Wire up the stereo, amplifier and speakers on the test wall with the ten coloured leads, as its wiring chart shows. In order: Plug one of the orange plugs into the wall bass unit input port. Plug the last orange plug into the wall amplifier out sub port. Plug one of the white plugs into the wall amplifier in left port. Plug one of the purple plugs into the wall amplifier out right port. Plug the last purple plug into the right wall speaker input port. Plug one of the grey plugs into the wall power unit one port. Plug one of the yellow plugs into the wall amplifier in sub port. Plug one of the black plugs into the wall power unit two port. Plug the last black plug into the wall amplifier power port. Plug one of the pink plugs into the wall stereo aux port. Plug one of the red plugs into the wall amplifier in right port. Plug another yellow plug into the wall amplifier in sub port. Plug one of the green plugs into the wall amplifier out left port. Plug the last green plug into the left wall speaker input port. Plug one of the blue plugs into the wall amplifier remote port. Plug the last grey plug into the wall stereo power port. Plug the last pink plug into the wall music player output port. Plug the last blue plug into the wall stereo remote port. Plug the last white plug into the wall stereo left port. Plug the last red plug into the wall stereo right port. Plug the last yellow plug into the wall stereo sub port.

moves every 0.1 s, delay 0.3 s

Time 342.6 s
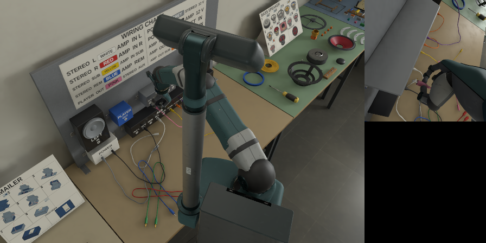C551 R467785503445580475571560536000t518534607i523555608m507545562e517683437

R496501502501501501500
R496500503
R496500503
R497500503
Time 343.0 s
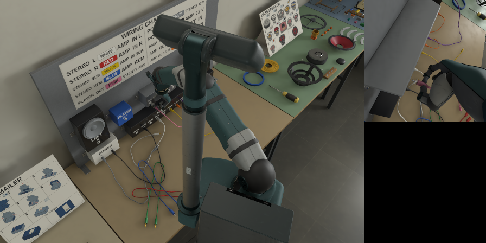C551 R466786504444580477571560536000t518534607i523555608m507545562e517683437

R498499504
R498497505
R498498504503503502500t504512493i498489493
R499499502506506504500
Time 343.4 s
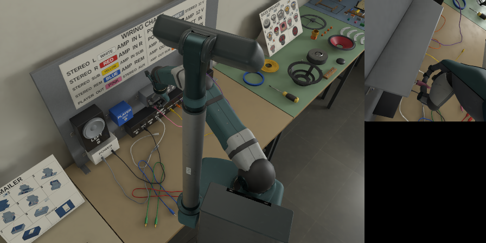C551 R464786505444580477571561536000t518534607i523555608m507545562e516685437

R500499501507507506500
R500499501507507506500
R500499501507507506500
R500499501506507506500
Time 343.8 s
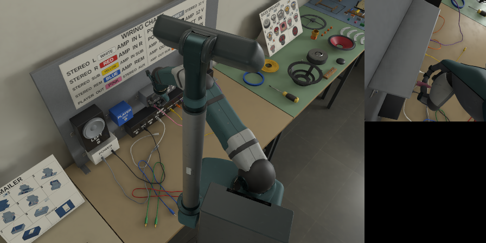C551 R464785507440578485571561536000t518534607i522555608m507545562e517683437

R501499502504505504500
hold
hold
hold
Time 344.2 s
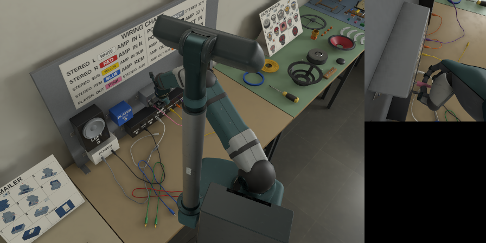C551 R463785507433574498569564535001t518534607i522555608m507545562e518677434

R500499502t505518489i500484489m500500501
R499498502t506521486i501481486
R498498503
R497498505t506522485i503482487
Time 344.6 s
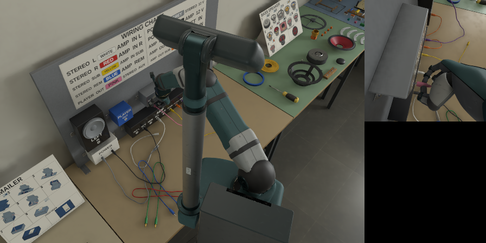C551 R463785507432574499569564535001t518534607i522555608m507545562e518676434

R497499508t506522486i504483488m500500499
R496500509
R495501509
R495502509t503520487i505481486
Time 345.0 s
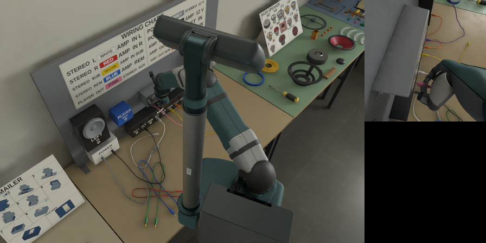C551 R462784507432574499569564535000t518535606i519555608m507545563e518677434

R494502508
R493501507
R493499506
R494498506
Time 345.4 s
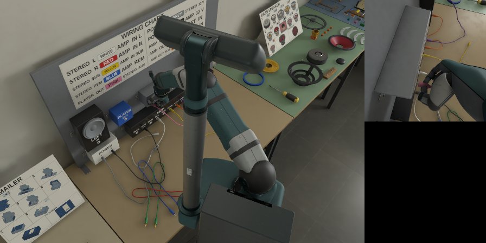C551 R462785508432573499569564535000t516535606i519555608m507545562e517678435

R495498506500500500500
hold
R496499506
hold
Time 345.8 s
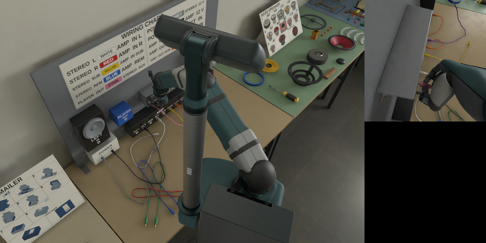C551 R461785509432573499569564534000t514536606i519556608m507545562e517679435

hold
R497499503
R499499501t505515492i504485490
R499499500t501505497i501494497
Rt500499500i500501500
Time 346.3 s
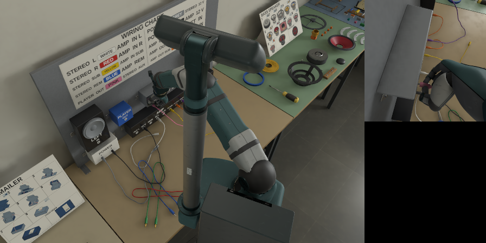C551 R461785509432574499569564534000t514536606i519556608m507545562e517679435

R499499501t500497500i500503500
Rt500494501i500504500
Rt501495501i499506499m500499505
R501500500t502499501m500499506
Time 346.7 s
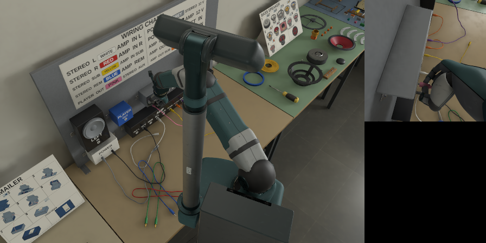C551 R461785509432573499569564534000t514536606i518557609m507545562e517678435

Rt503501500m500500506
R502500499i500500499m500500506
R504501496i500499500m500500506
R506501493
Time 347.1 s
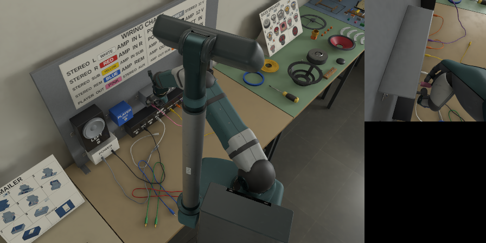C551 R461785509432573499569564534008t515530607i518563608m507544566e517679435

R508501492i500499500
R508501492
hold
hold
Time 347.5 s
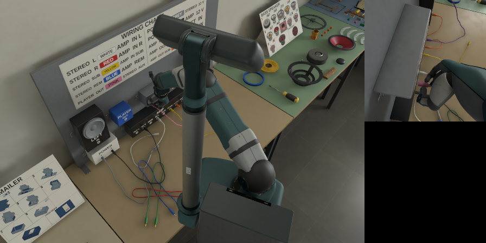C551 R462785507432573499569564534007t517531606i518563608m507544573e517677434

hold
Rt500504500i500495500
hold
Ri500495500
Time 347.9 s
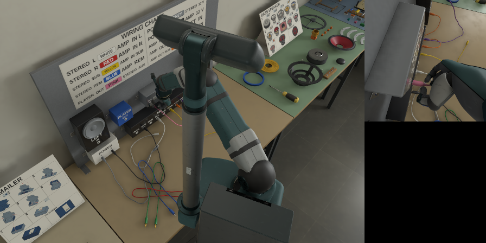C551 R464785505432573499569564534007t517532606i518563608m507544574e518675433

R500500499t500502500i500495500
Rt500502500i500495500
Rt500498500i500499500
Rt502507496i502492495m500500499
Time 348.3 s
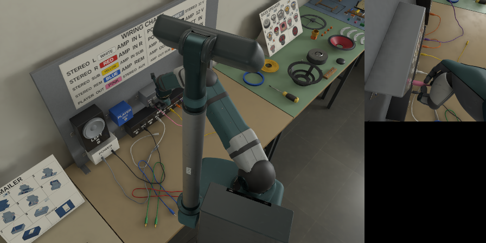C551 R464785505432574499569564534001t517535606i518558608m507544574e518675433

Rt502515491i503485490m500500497
Rt503521487i504481486
Rm500500497
R499500501i504480486m500500497
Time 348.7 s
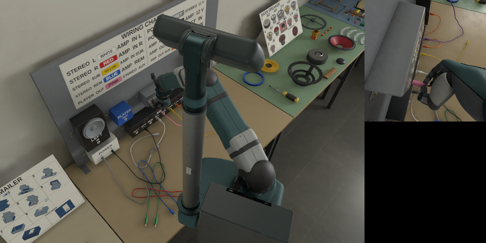C551 R464786505432573499569564534000t517535606i519555608m507544574e518675433

R497500503t504518488i503485491m500500497
R495499505t504516491i503487493m500500497
R494498506t504518489i503485491m500500497
R494499507t505519487i504483490m500500497
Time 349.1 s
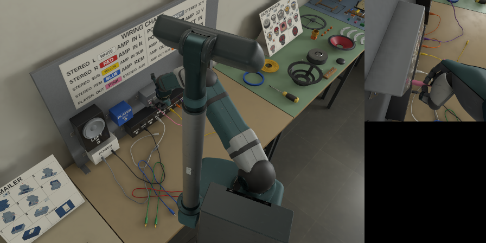C551 R464786505432574499569564534000t516537606i520552605m507544570e518675433

R493500507t505520487i504483489m500500497
R493499507
R493498505m500501498
R493496505
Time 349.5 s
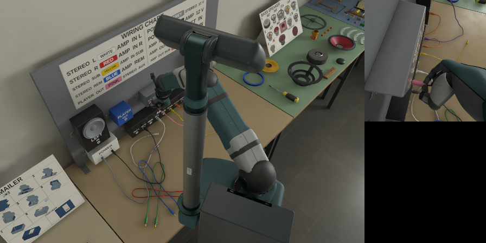C551 R464786506432574499569564534000t516538606i519552606m507544566e518676434

R493496506
R493495507
R494495508
R494497509
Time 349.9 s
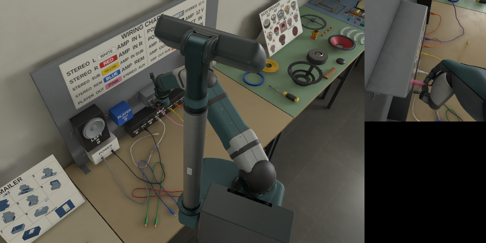C551 R463786506432574499569564534000t515539606i519553606m507545563e517677434

R494498509
R493499509
R493498508
hold
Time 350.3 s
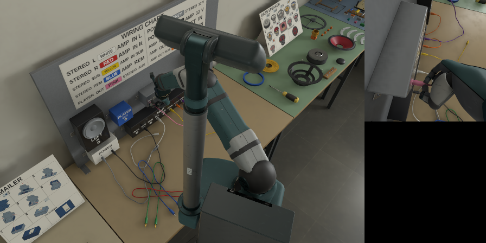C551 R463786506432574499569564533000t515539606i519553606m507545563e517677434

hold
R497498504t505516489i504483491
R500499500t504514490i503485492
R501499499t504513491i503486492
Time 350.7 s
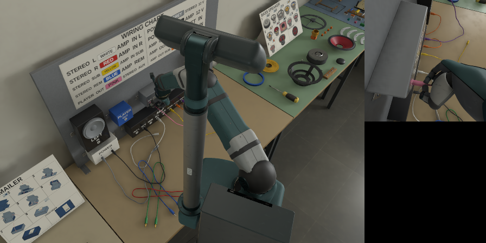C551 R463786506432574499569564534000t515539606i519553606m507545563e517677434

R501499499t504513492i503487493
Rt504513492
R500500500t503512492i502489494
Rt503508495i501494496m500500502
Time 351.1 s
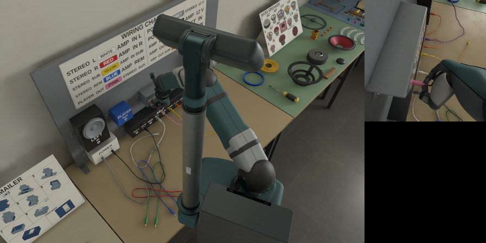C551 R463786506432573500569564534000t515538606i519553606m507545563e518676434

R500499500t502499499i499504500m499500504
Rt502492501i498512501m499499509
Rt502491501i498512501m500499508
Rt502491502i499510501
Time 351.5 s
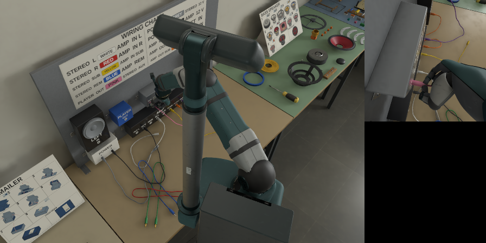C551 R463786506432573499569564534000t516537606i519552607m507545563e518676434

Rt500497499i499503500m500500503
Rt500500499
Ri500499500
R504496500m500500501
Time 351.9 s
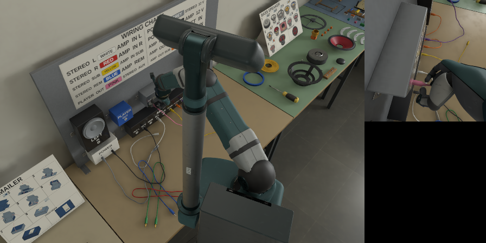C551 R463785506432573499569564534010t517529607i518565608m507544572e518676434

R508492500500501500500
R511488500500502500500
R512486500500502500500
R512487499
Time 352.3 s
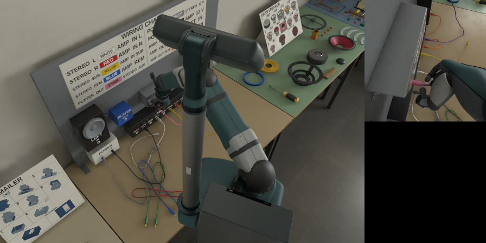C551 R464785506432574499569564534011t518529606i517565608m506543574e518675434

R510489499500501500500
R506493500
hold
hold
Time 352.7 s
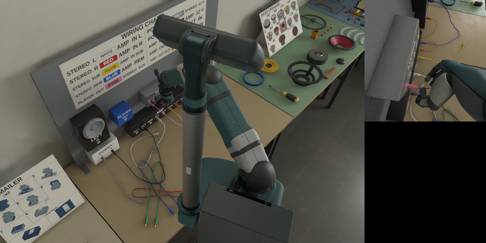C551 R469780506432573501570564533010t518529606i517565608m506543574e521670432

R501500500
R501499500
R500494498501496499500
R500488496503490499500
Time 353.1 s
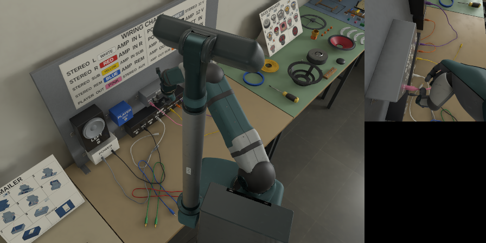C551 R470778506432573502570564532010t518529606i517565608m506543574e522668432

R500482495505486498500
R500479494505483498500
R499479492506480497500
R498482491508477496500
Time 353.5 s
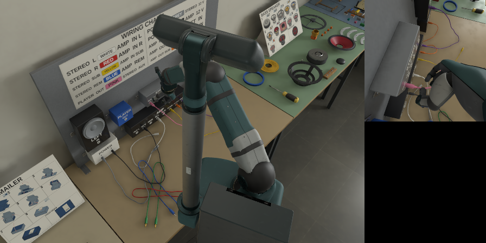C551 R471774505433574497567562541010t518529606i517565608m506543574e523666431

R498492490509475496500
R498503489509475495500
R498510490509475495500
R497512490510475495500
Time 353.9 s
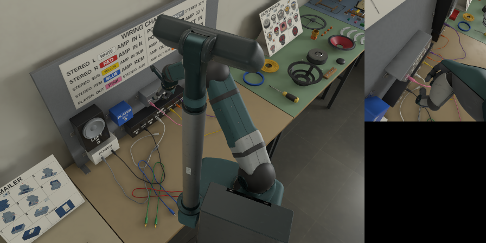C551 R470766501440578485552553567010t518529606i517565608m506543574e525659426

R497512489510475494500
R498512488510475494500
R498512488510475494500
R497511488510476493500
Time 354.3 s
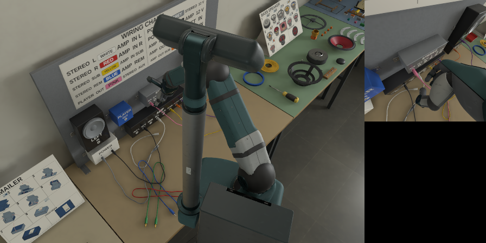C551 R470771496454586476525538589010t518529606i517565608m506543574e525658425

R497512488511476493500
R498512488511476493500
R498512487511476492500
R497511487512476492500
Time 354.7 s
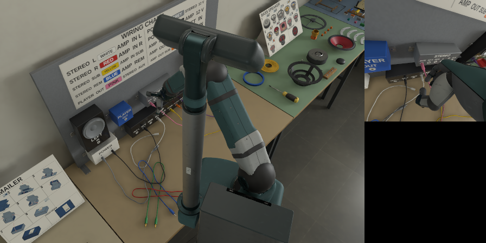C551 R470776491473593476493523597010t518529606i517565608m506543574e523659424

R497511488512476492500
R498513487512477492500
R498520487512478493500
R498528489511481493500
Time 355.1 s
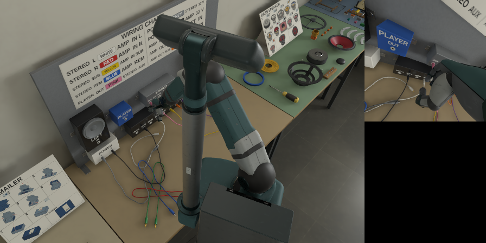C551 R470782486492599487459509591010t518529606i517565608m506543574e521659423

R499539493507488495500
R499547497
R499546499
R500542499
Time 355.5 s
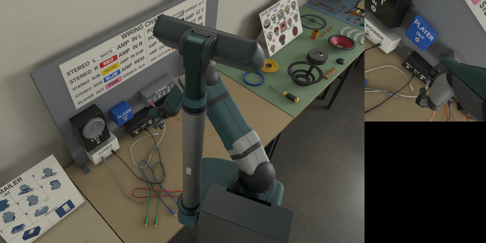C551 R469792482505600503434501575010t518529606i517565608m506543574e517663424

R500536499
R500531499
R499525500
R500520500
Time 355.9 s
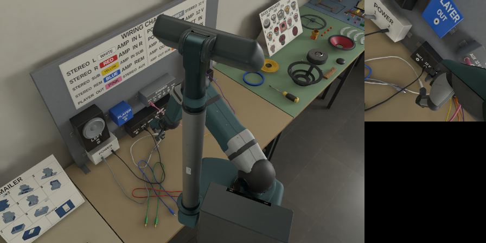C551 R469812482505600504433501574010t518529606i517565608m506543574e512678431

R501514500
R501509500
R500505499500500500500
R500503500
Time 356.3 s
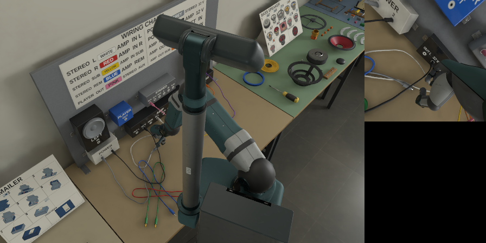C551 R469822482505600504433501574010t518529606i517565608m506543574e510688434

R500501500
hold
hold
R498502497499503502500t500498500i500501500
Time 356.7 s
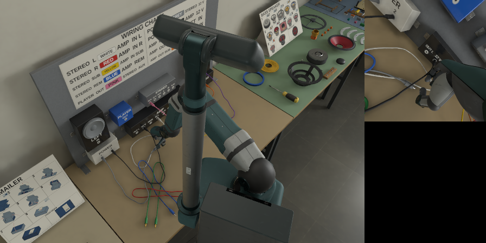C551 R469825482505600504433501574010t518529606i517565608m506543574e509690434

R496505494497507505500
R495507492496509507500t500499500
R494508491495510507500
R494509491495510507500
R494509492495509507500
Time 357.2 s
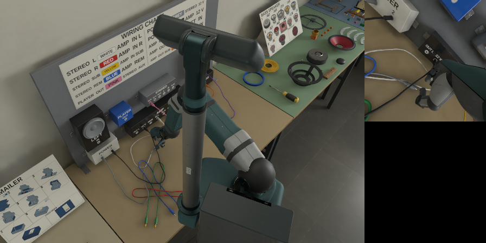C551 R468826480501600502437500577012t518528606i517566608m506543574e509691434

R496512493497506505500
R498514496498504503500
R499512499
R499509499
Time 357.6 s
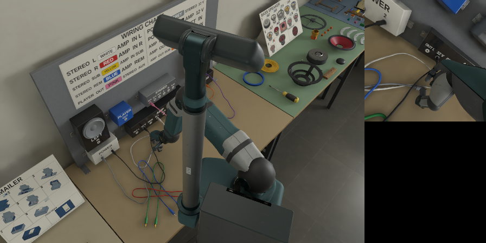C551 R465829477491599495449500586012t518528606i517566608m506543574e507694434

R499505499
hold
hold
Rt500505500i500495500
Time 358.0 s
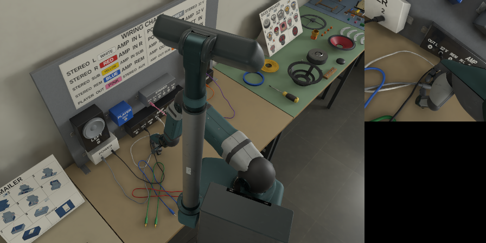C551 R464834476488599493452500588012t518528606i517566608m506543574e506699434

hold
Ri501495500
Ri501495500
R501500500t500497500i501495500
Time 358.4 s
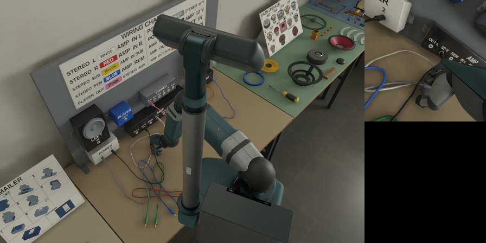C551 R464835475488599493452500588009t518530606i518564608m506543574e506700434

Ri500495500
Rt500497500i500494500
Ri501494500
Ri501494499
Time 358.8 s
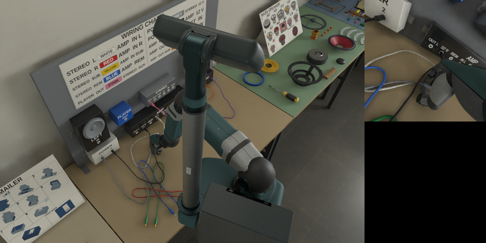C551 R464835475488599493452500588006t517531606i518559608m506543574e506700434

Ri501494499
Rt500501500i500499499
Rt501506498i501495497m500500499
Rt501511496i502492494m500500497
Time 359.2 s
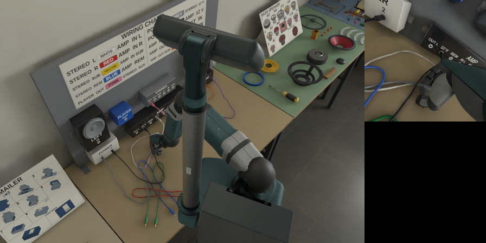C551 R464835475488599493452500588005t517528607i519554608m506543574e506700434

Rt501512495i502489493
Rt501511495i502488493m500500497
R500497500t501510495m500500497
R500495500t501510495i502487492m500500497
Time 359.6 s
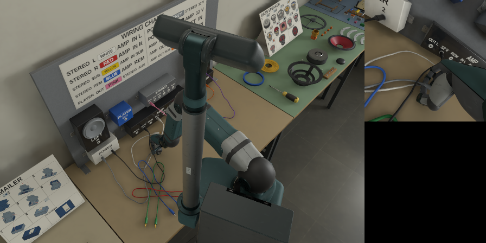C551 R464835475488599493452500588001t518533606i521553608m506544572e506700434

R500493500m500500497
R500490500
R500486500t501510494i503486491m500500497
R500484500
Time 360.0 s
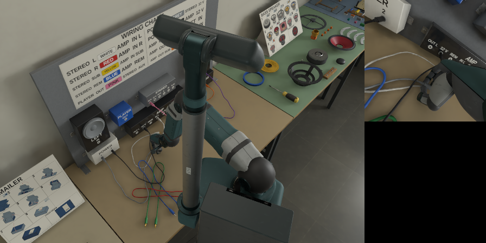C551 R464834475488599493452500588000t518534606i519553609m506544569e506699434

R500483501m500500497
R500484500
R500487500
R500491499m500501498
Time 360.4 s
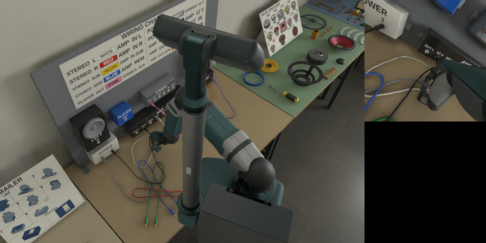C551 R464828475488599493452500588000t518534606i519553609m507544566e506694433

R500495500
hold
hold
Rt501510495
